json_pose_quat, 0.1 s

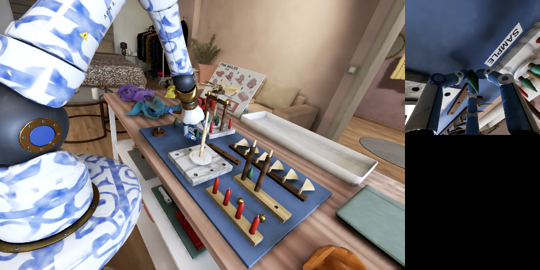R 528 221 47, 38 7 -92, 91 14 38, 17, tips 0 -16 146, 14 8 146, -14 8 146. Base. Camera 129 -324 408, 54 70 -47, 82 -55 14
{"arm": {"position": [0.528, 0.221, 0.047], "rotation": [0.125, 0.637, 0.745, 0.151], "gripper": 0.017, "thumb": [0.000, -0.016, 0.146], "index": [0.014, 0.008, 0.146], "middle": [-0.014, 0.008, 0.146]}, "base": [0.000, 0.000, 0.000]}

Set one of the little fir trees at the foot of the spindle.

{"arm": {"position": [0.493, 0.206, 0.071], "rotation": [0.125, 0.686, 0.704, 0.132], "gripper": 0.003, "thumb": [0.000, -0.009, 0.143], "index": [0.006, 0.003, 0.142], "middle": [-0.004, 0.003, 0.141]}}
